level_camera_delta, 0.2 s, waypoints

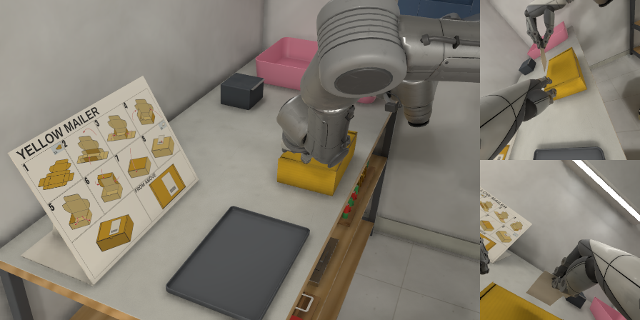R 222 539 1178, -58 77 28, -68 -64 36, 0, tips 17 42 134, 25 54 136, 6 55 133, -11 49 130. L 149 629 949, 0 100 -3, -7 -3 -100, 39, tips 30 -105 101, 29 -155 104, 5 -165 110, -19 -157 105. Base. Camera 1512, 1 52 86, 100 -2 0

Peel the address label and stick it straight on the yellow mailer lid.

R501506499498498501500t498514495i499497498m500496498r500500500 L500500500t500500500i500501501m500500500r500500500 B500500500
